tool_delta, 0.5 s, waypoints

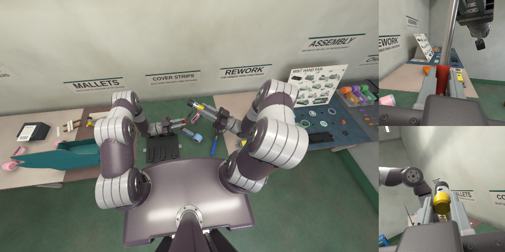R 60 513 360, -89 -30 35, 31 16 94, 28. L -32 672 379, 98 -13 17, 19 11 -98, 20. Base. Camera 903, 0 88 47, 100 0 0

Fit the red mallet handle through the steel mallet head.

R488501500500500500472 L500500500500500500480 B500500500
